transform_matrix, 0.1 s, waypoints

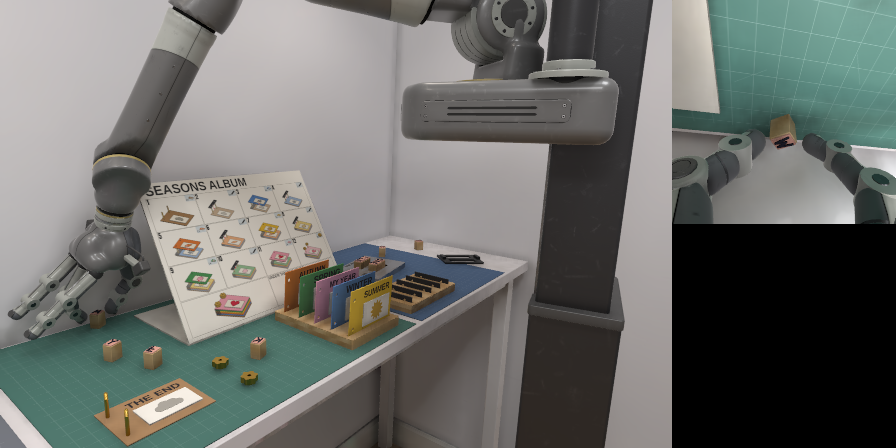R 680 310 840, 35 1 -94, 9 100 4, 35, tips 0 -30 176, 30 125 157, 0 28 179, -30 122 159. Base. Camera -97 837 1176, 46 -87 -20, -88 -47 1
matrix: -0.934 0.090 0.347 0.680 0.099 0.995 0.009 0.310 -0.344 0.043 -0.938 0.840; gripper: 0.035; thumb: 0.000 -0.030 0.176; index: 0.030 0.125 0.157; middle: 0.000 0.028 0.179; ring: -0.030 0.122 0.159
base: 0.000 0.000 0.000

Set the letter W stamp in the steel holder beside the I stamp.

matrix: -0.934 0.094 0.346 0.680 0.102 0.995 0.007 0.310 -0.343 0.042 -0.938 0.840; gripper: 0.024; thumb: 0.000 -0.024 0.176; middle: 0.000 0.022 0.179; ring: -0.030 0.125 0.156
base: 0.001 0.000 -0.001
